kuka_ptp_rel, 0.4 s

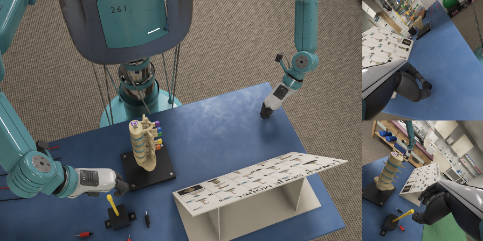R joints 97 32 -105 51 139 -65 -73, 592 -204 274, 1 4 -100, 18 98 4, 35, tips 15 21 125, 24 73 126, 6 71 125. L joints 42 67 -77 81 126 -34 -83, 397 367 18, 2 -3 -100, -49 87 -3, 8, tips 15 -32 124, 16 -64 125, 7 -45 64. Torso joints 392. Base. Camera 921 -142 1151, -45 17 -87, 32 95 1

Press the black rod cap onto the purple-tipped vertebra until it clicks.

R: GRIP(67.2)
R: SET_thumb({thumb_x -0.2, thumb_y -28.7, thumb_z -1.8})
R: SET_index({index_x -7.9, index_y 26.8, index_z -2.5})
R: SET_middle({middle_x 0.1, middle_y -24.0, middle_z -44.6})
L: GRIP(0.0)
